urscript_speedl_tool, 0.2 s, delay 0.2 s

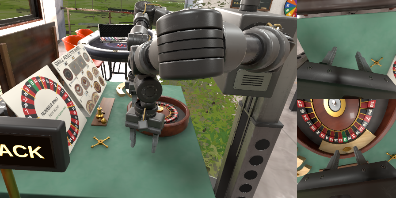R -37 473 890, 0 100 0, -1 0 -100, 44. L 12 439 540, 0 100 0, -95 0 30, 60. Base. Camera 557, 3 45 89, 100 -6 0

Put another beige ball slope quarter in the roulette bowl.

speedl(in_tool([-0.035, -0.188, -0.018, 0.00, 0.00, 0.00]), a=5) # right
rq_move(154) # right
speedl(in_tool([0.000, 0.000, 0.000, 0.00, 0.00, 0.00]), a=5) # left
rq_move(116) # left
set_base([0.000, 0.000, 0.00])
